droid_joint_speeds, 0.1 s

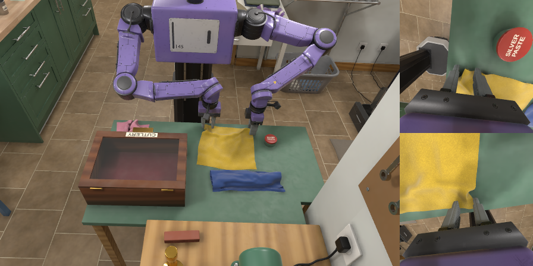R joints 57 8 89 105 -87 -113 -47, 303 76 18, 0 0 -100, 1 -100 0, 32. L joints 71 80 76 134 -93 -82 -7, 322 276 18, 0 0 -100, 100 1 0, 34. Torso joints 834. Base. Camera 1200 9 931, -68 2 -73, -1 100 4

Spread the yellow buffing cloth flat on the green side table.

[-0.01, 0.00, -0.01, -0.02, -0.03, 0.03, -0.03, 0.66, -0.01, -0.02, -0.01, -0.02, -0.03, 0.03, -0.01, 0.64, 0.000, 0.000, 0.000, 0.00]
